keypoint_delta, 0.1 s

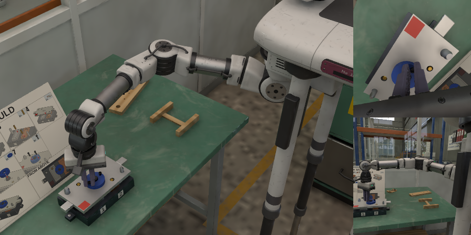R -257 1045 946, -2 100 0, -98 -2 -18, 9. Base. Camera 1935, 0 64 76, 100 0 0

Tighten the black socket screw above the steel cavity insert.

R499500500490500492508500507 B500500500
